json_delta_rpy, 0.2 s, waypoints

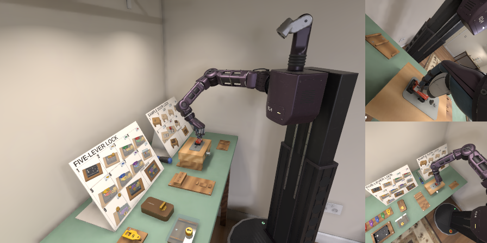R 386 -267 135, 1 6 -100, -82 58 2, 0, tips 13 32 104, 19 40 104, 5 41 104, -8 35 51, -18 34 46. Base. Camera 728 751 652, -22 -90 -37, -97 24 -2

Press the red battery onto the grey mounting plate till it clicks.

{"arm": {"position": {"x": -0.6, "y": 0.0, "z": -1.0}, "rotation": {"roll": 0.0, "pitch": 0.1, "yaw": -0.1}, "thumb": {"thumb_x": 2.0, "thumb_y": 6.1, "thumb_z": -2.0}, "index": {"index_x": -0.4, "index_y": -1.3, "index_z": -0.6}, "middle": {"middle_x": -0.2, "middle_y": -1.7, "middle_z": -0.9}, "ring": {"ring_x": 0.0, "ring_y": 0.1, "ring_z": -0.2}, "little": {"little_x": 0.2, "little_y": 0.1, "little_z": 0.1}}, "base": {"forward": 0.1, "left": 0.0, "turn_left": 0.0}}
